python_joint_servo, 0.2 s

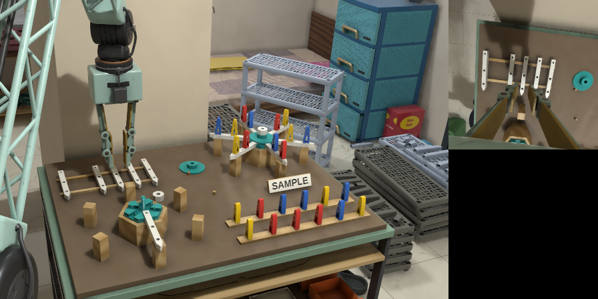R joints 27 36 106 -1 40 -25, 683 -335 875, -3 0 -100, -1 -100 0, 29. Torso joints 22. Base. Camera -568 -77 1538, 82 -36 -45, -39 -92 5
arm.servo_j([0.469, 0.621, 1.847, -0.015, 0.703, -0.445])
arm.gripper.move(0.029)
torso.move(0.022)
base.move(0.000, 0.000, 0.000)

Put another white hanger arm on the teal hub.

arm.servo_j([0.449, 0.662, 1.794, -0.005, 0.686, -0.440])
